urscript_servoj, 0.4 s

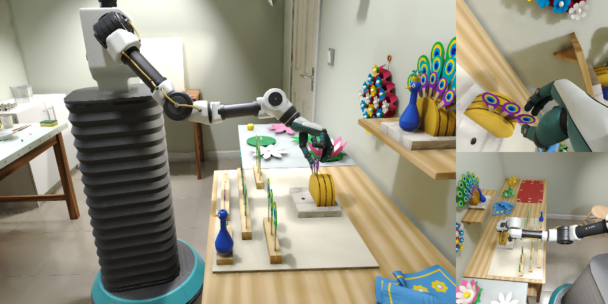R joints 32 23 59 -8 -51 3, 590 -534 944, 1 -44 -90, 97 -21 12, 20, tips 15 29 124, 24 64 125, 7 64 125, -10 40 59, -22 41 54. Torso joints 445. Base. Camera 128 -1397 1332, 19 92 -35, 97 -22 -4
servoj([0.5653, 0.4049, 1.0376, -0.1342, -0.8820, 0.0469])
rq_move(201)
set_thumb([0.015, 0.029, 0.124])
set_index([0.024, 0.064, 0.125])
set_middle([0.007, 0.064, 0.125])
set_ring([-0.010, 0.040, 0.059])
set_little([-0.022, 0.041, 0.054])
set_torso([0.445])
set_base([0.000, 0.000, 0.0000])

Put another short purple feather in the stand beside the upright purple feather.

servoj([0.4655, 0.4469, 1.3410, -0.1145, -1.0944, 0.0338])
set_thumb([0.015, 0.030, 0.124])
set_index([0.024, 0.065, 0.125])
set_ring([-0.010, 0.040, 0.063])
set_little([-0.021, 0.039, 0.059])
